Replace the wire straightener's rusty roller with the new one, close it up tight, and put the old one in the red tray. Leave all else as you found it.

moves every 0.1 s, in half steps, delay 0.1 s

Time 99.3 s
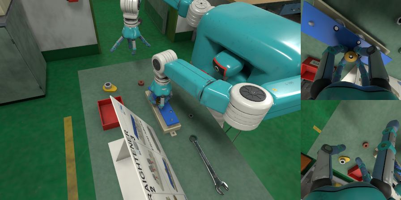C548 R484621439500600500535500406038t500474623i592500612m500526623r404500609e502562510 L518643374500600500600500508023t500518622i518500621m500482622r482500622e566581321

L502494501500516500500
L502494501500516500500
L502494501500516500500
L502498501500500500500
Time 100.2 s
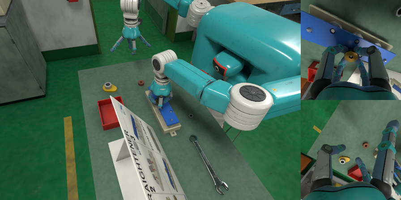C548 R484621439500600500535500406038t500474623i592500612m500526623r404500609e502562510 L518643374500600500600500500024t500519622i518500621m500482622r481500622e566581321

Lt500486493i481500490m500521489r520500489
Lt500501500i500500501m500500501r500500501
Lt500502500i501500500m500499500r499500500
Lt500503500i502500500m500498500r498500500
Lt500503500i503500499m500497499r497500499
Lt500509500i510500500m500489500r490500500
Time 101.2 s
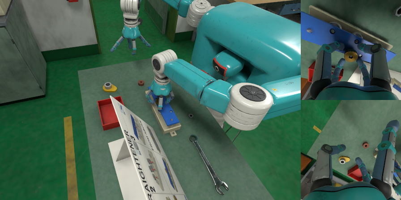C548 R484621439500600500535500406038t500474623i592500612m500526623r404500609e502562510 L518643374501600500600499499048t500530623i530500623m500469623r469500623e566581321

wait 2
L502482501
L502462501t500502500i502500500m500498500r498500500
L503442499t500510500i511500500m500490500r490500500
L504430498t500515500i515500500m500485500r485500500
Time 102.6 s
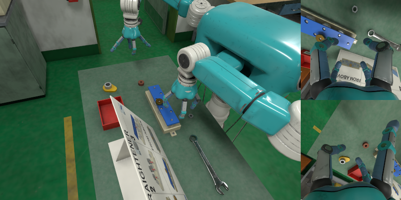C548 R484621439500600500535500406039t500474623i592500612m500526623r404500609e501562509 L538622347500600500600500499080t500547623i546500623m500453623r453500623e587570291

R534528453 L565486415
R545540438 L566488413500500500500
R548546437500498500500 L563488419
R544548440 L559488421e592486461
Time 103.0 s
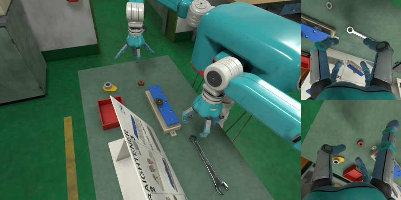C548 R493629428500600501535500406039t500474623i592500612m500526623r404500609e493568498 L553620329500600500600500499080t500547623i546500623m500453623r453500623e607569277

R530546460 L549490436e578484473
R517542482 L536492454e559494481
R506526497 L521494475
R503508499
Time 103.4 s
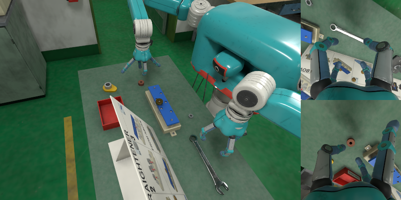C548 R498639421500600501536501407039t500474623i592500612m500526623r404500609e489574492 L562619316500600501600500499080t500547623i546500623m500453623r453500623e621568273

L503496499
hold
hold
hold
R499514502
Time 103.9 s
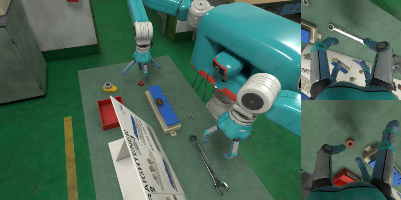C548 R498639421500600500536500407039t500474623i592500612m500526623r404500609e489574492 L563618316500600500600500499080t500547623i546500623m500453623r453500623e621567273

R497534501
R497548501
R497552501497500501500
R499546502
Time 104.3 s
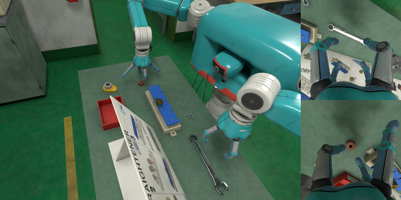C548 R498647420500600500536500407039t500474623i592500612m500526623r404500609e488579491 L563618316500600500600500499080t500547623i546500623m500453623r453500623e621567273

R501536503t500503501m500496500
R502528501t500509501m500495500e498512492
R500520500t500504500m500495500e498506492
R500510500t500506500m500495500
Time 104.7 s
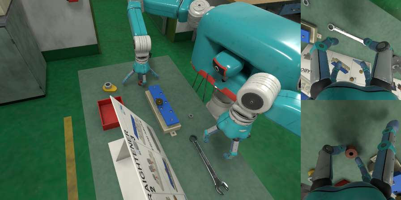C548 R497655420500600499535499406031t500479624i592500612m500523623r404500609e488582490 L563618316500600500600500499080t500547623i546500623m500453623r453500623e621567273

R502502501t500504498m500496498
Rt500509496i502500498m500488494r503500503
Rt500514493i499500500m500480490r505500504
R502492501t500515493i497500502m500478489r505500504
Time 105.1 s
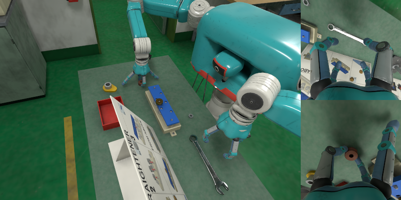C548 R497657421500600499535499406027t500481623i592500613m500522623r405500610e488582490 L563618316500600500600500499080t500547623i546500623m500453623r453500623e621567273

R502470501i496500503r505500504
R500444500t500514493r505500504
R499422497i499500501r505500504
R497408489r506500504
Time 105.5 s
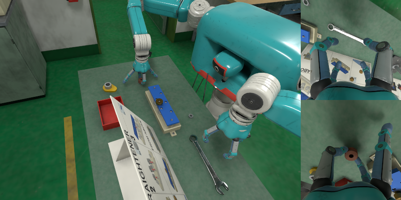C548 R497649420500600499535499406026t500482623i585500617m500521623r411500615e488577491 L563618316500600500600500499080t500547623i546500623m500453623r453500623e621567273

R484416468
R470436444
R457462422r503500502
R450486411i499500500r504500502
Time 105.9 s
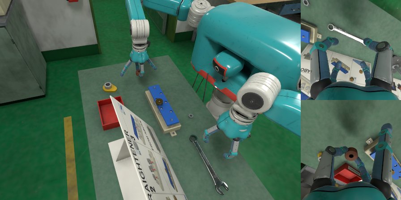C548 R492633411500600499536499407026t500482623i585500617m500521623r416500618e486573482 L563618316500600500600500499080t500547623i546500623m500453623r453500623e621567273

R449498408502500501500e482510407
R447500407502500501500e489508403
R450498407i496500502r502500501e495510405
R449500408i495500503r503500501e501512402
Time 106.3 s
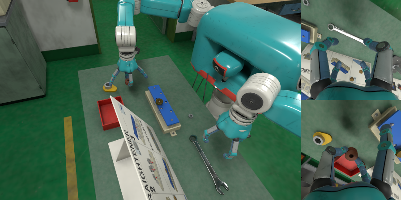C548 R482633393500600500536500407026t500482623i584500618m500521623r420500620e483575466 L563618316500600500600500499080t500547623i546500623m500453623r453500623e621567273

R450500411e508510406
R455498419i496500502r503500501
R465500436
R476500458
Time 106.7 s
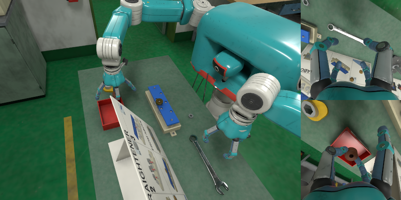C548 R471633372501600501536500407026t500482623i578500621m500521623r424500621e486578441 L563619316500600500600500499080t500547623i546500623m500453623r453500623e621567273

R488498481i498500501
hold
hold
R502498501
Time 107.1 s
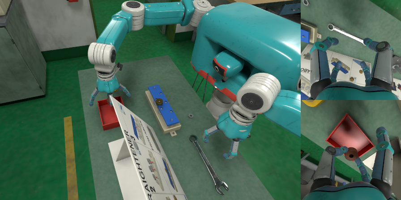C548 R468634368500600500536500407026t500482623i576500622m500521623r424500621e487578438 L563618316500600500600500499080t500547623i546500623m500453623r453500623e621567273

R502500501500500500500
R502516501
R502536501
R501552503
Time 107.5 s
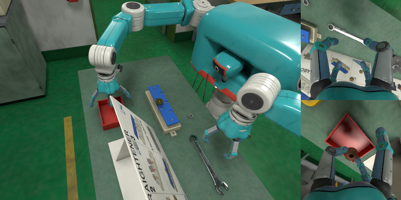C548 R468638367500600500536500407026t500482623i576500622m500521623r424500621e487581438 L563618316500600500600500499080t500547623i546500623m500453623r453500623e621567273

R501558503
R503556502
R503548502
R502532501
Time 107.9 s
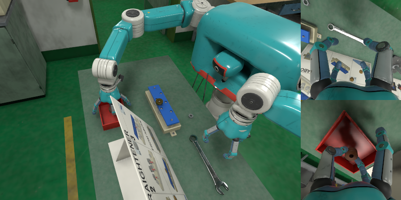C548 R468651368500600500536500407026t500482623i576500622m500521623r424500621e487588437 L563618316500600500600500499080t500547623i546500623m500453623r453500623e621567273

R502522501
R502516501
R502514501t500511495m500484493
Rt500504498m500494498e501498498
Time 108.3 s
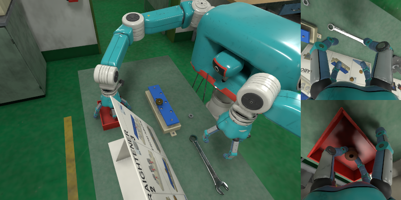C548 R468656368500600500536500407026t500482623i576500622m500521623r424500621e488590437 L563618316500600500600500499080t500547623i546500623m500453623r453500623e621567273

Rt500499500m500501500
R502498501t500498500m500502500
Rt500497500m500503500
Rt500496500m500504500
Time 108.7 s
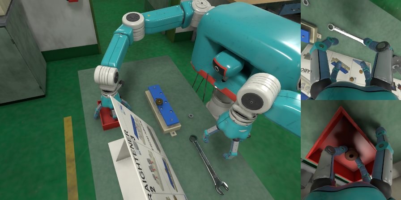C548 R468656368500600500536500407031t500479623i576500622m500524623r424500621e488590437 L563618316500600500600500499080t500547623i546500623m500453623r453500623e621567273

hold
Rt500496500i508500495m500501500r492500496
Ri512500493r486500492
R500494500t500498500i513500492m500501500r486500492
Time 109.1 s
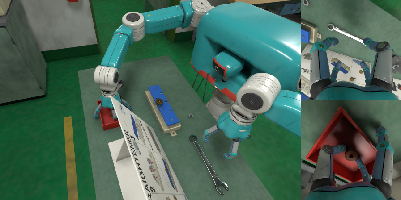C548 R468656368500600500536500407038t500474623i581500619m500526623r418500618e488590437 L563618316500600500600500499080t500547623i546500623m500453623r453500623e621567273

R500480500i513500491r488500491
R502464501r492500494
R502456501i507500495r494500495
R502452501t500495500m500504500
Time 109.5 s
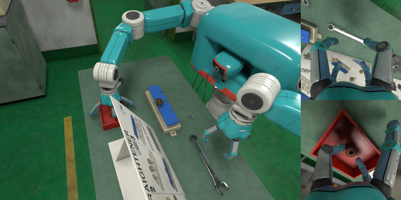C548 R468650368500600500536500407040t500474623i594500610m500527623r405500609e487587437 L563618316500600500600500499080t500547623i546500623m500453623r453500623e621567273

R502450501t500487500i502500498m500512500
R502444501t500486500m500514500r499500499
R502430501
R504420505t500495500
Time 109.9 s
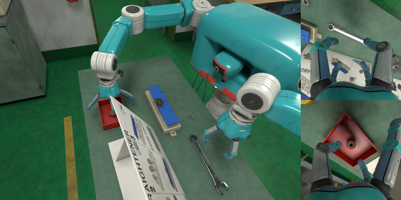C548 R469640368500600500536500407063t500461623i595500609m500538623r405500610e487583438 L563618316500600500600500499080t500547623i546500623m500453623r453500623e621567273

R514420515e496454519
R528430528
R542454543
R550478550
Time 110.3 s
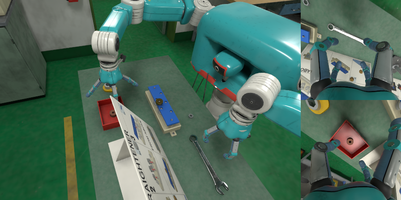C548 R474624373500600500536500407070t500458623i596500608m500541623r405500610e485573445 L563618316500600500600500499080t500547623i546500623m500453623r453500623e621567273

R542494543
R531498530
R517498514
hold
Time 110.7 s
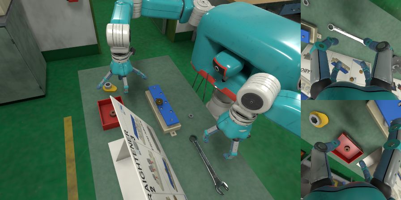C548 R481623380500600500536500407070t500458623i596500608m500541623r405500610e484572453 L563618316500600500600500499080t500547623i546500623m500453623r453500623e621567273

hold
hold
hold
hold
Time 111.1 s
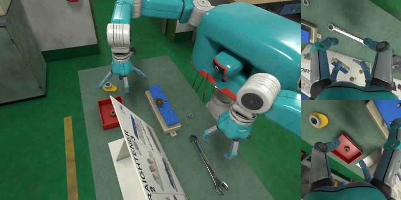C548 R481623380500600500536500407070t500458623i596500608m500541623r405500610e484572453 L563618316500600500600500499080t500547623i546500623m500453623r453500623e621567273

hold
hold
hold
hold
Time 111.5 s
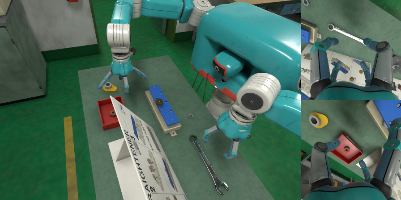C548 R481623380500600500536500407070t500458623i596500608m500541623r405500610e484572453 L563618316500600500600500499080t500547623i546500623m500453623r453500623e621567273

hold
hold
hold
hold
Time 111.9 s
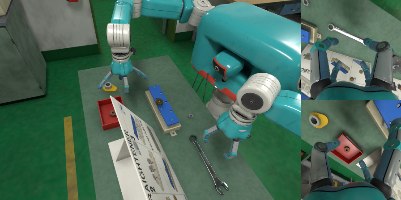C548 R481623380500600500536500407070t500458623i596500608m500541623r405500610e484572453 L563618316500600500600500499080t500547623i546500623m500453623r453500623e621567273

done
